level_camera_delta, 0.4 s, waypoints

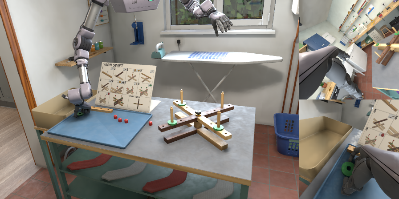R -494 685 1362, -33 94 9, 39 5 92, 32, tips 15 14 110, 24 79 111, 5 43 74, -11 40 66, -27 38 59. L 412 255 1497, 27 91 -33, -9 36 93, 96, tips 15 12 123, 26 -105 124, 5 -106 125, -16 -106 122, -40 -102 103. Base. Camera 691, -3 41 91, 100 7 0

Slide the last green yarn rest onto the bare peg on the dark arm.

R500500500500500500489t500507498i499492498m500500500r500500499l500500499 B500500500
